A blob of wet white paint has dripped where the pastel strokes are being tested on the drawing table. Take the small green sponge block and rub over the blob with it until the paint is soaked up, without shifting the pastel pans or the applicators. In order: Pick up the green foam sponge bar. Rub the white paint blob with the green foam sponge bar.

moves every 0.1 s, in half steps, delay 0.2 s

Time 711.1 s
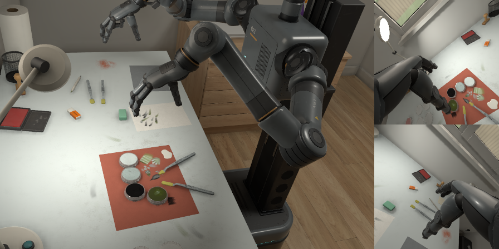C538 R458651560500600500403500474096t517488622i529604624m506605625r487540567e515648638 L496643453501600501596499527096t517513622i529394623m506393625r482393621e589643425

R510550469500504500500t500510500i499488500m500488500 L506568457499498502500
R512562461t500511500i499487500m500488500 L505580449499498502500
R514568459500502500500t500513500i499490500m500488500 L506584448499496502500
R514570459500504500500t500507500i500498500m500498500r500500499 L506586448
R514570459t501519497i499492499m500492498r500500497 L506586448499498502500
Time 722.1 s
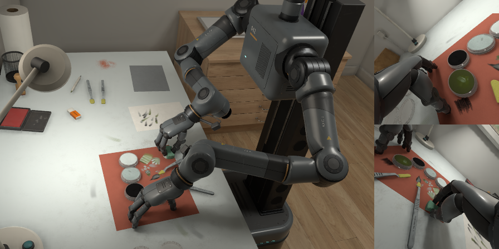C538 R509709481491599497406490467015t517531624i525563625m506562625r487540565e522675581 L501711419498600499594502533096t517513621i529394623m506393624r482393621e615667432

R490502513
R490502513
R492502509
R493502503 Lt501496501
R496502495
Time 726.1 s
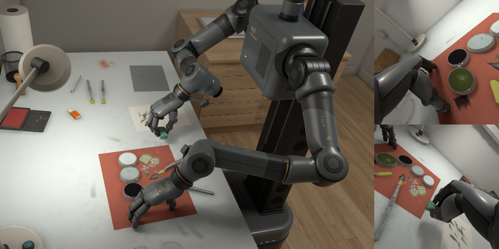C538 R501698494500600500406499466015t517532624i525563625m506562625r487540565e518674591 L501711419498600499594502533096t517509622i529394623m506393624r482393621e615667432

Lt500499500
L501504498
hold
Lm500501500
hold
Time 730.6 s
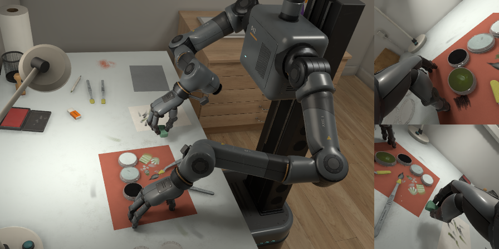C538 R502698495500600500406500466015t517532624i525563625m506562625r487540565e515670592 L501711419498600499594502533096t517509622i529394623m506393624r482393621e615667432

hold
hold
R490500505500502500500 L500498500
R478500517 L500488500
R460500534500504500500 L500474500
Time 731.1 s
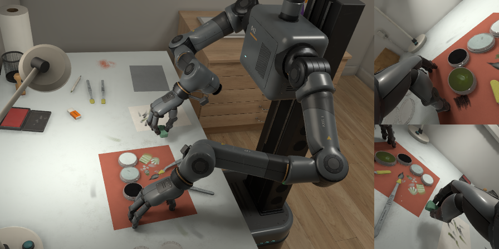C538 R502698495500600500406500466015t517532624i525563625m506562625r487540565e515670592 L501711419498600499594502534096t518509622i529394623m506393624r482393621e615667432

R443498550500508500500 L502460501t500503500
R429498562500510500500 L504452500t500504500
R422498565500510500500e492488559 L507450500t500504500
R420498566500510500500e492484559 L514450499
R420496566500510500500 L522450499
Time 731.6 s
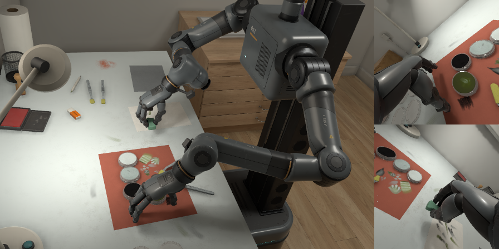C538 R489697505500600500404500472015t517532624i525563625m506562625r487540565e514670601 L502704419498600499594502534096t517511622i529394623m506393624r482393621e615664431

R428498564501512503500 L532448498
R438502556501512503500 L536448499
R450512542 L536452499
R462524531500502500500 L530460497
R477538519 L522472499
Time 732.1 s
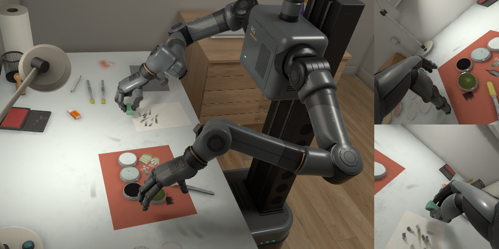C538 R470697522500600500402500481015t517532624i525563625m506562625r487540565e514667614 L508690419498600499594503534096t517513622i529394623m506393624r482393621e621659429

R488546512 L512484500
R495542504 L506492499
R498530499e503504502
R501516498 L500500500
hold
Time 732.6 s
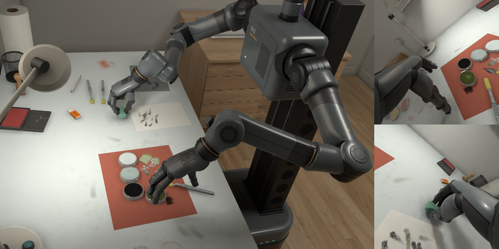C538 R464707527500600500402500482015t517532624i525563625m506562625r487540565e516669618 L513683419498600499594502533096t517513622i529394623m506393624r482393621e625656429

hold
hold
hold
hold
R501500503
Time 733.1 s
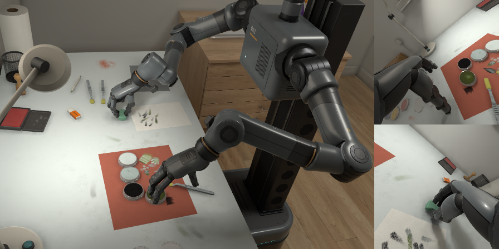C538 R464709527500600500402500482015t517532624i525563625m506562625r487540565e516669618 L513683419498600499594502534096t517513622i529394623m506393624r482393621e625656429

hold
hold
hold
Rt500502500i500499500m500500499
Rt500497500i500503500m500504500r500500501
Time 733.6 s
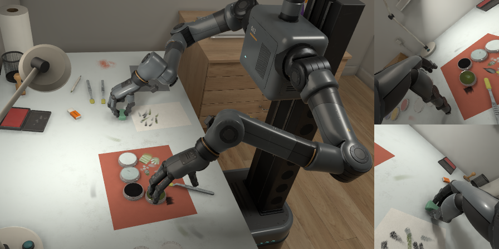C538 R464709527500600500402500482015t517532624i525563625m506562625r487540565e516669618 L513683419498600499594502534096t517513622i529394623m506393624r482393621e625656429

Rt500492500i501507500m500508500
Rt500492499i501508500m500508500r500500501
Rt500493499m500506500r500500501
Rt500497500m500503500
Rt500499500
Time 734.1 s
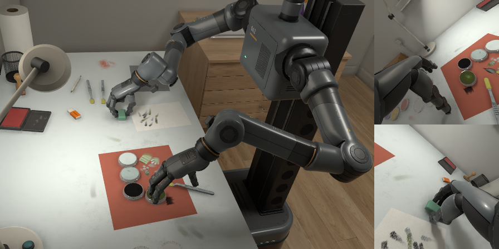C538 R464709527500600500402500482031t517524624i526571625m506571625r487540566e516669618 L513683419498600499594502534096t517513622i529394623m506393624r482393621e625656429

hold
R500492500t500496500i500504500m500504500
R500480500t500495500i500505500
R501460503
R504438505t500493500i501507500m500507500
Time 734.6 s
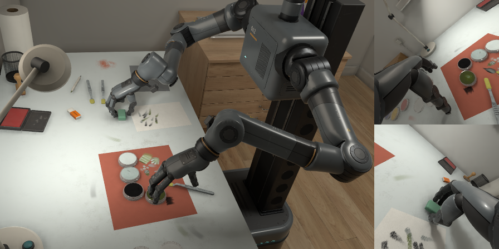C538 R464708527500600500402500482036t517521624i526573625m506574625r487540567e516669618 L513683419498600499594502534096t517513622i529394623m506393624r482393621e625656429

R513426513t500493500m500507500
R527424524e494476522
R541428537e499478532
R548434544e504484535
R544448539e506490532
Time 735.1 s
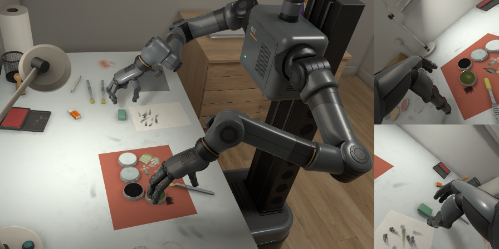C538 R467692530499600500402499482054t516512624i527582625m506583625r487540567e514664621 L513683418498600499594502534096t517513622i529394623m506393624r482393621e625656429

R530464528
R517480515
hold
hold
hold
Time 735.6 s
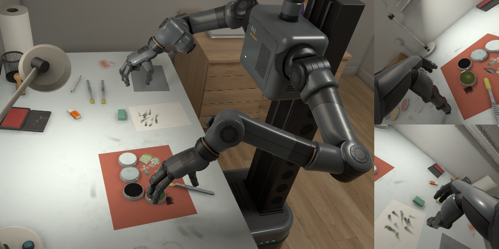C538 R476680538499600500402499482055t516511624i527582625m506583625r487540567e515662628 L513683419498600499594502534096t517513622i529394623m506393624r482393621e625656429

hold
hold
hold
hold
hold
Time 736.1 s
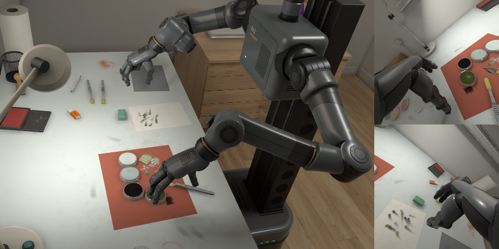C538 R476680538500600500402500482055t516511624i527582625m506583625r487540567e515662628 L513683419498600499594502534096t517513622i529394623m506393624r482393621e625656429

hold
hold
hold
hold
hold
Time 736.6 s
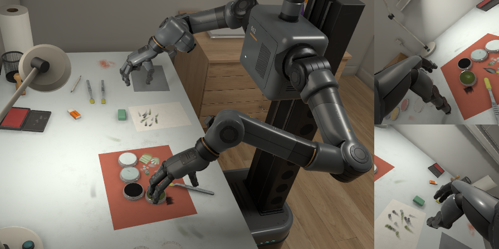C538 R476680538500600500402500482055t516511624i527582625m506583625r487540567e515662628 L513683418498600499594502534096t517513622i529394623m506393624r482393621e625656429

hold
hold
hold
hold
hold
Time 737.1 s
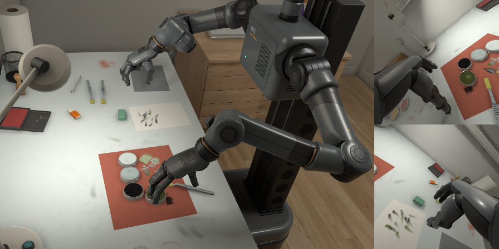C538 R476680538500600500402500482055t516511624i527582625m506583625r487540567e515662628 L513683418498600499594502534096t517513622i529394623m506393624r482393621e625656429

done
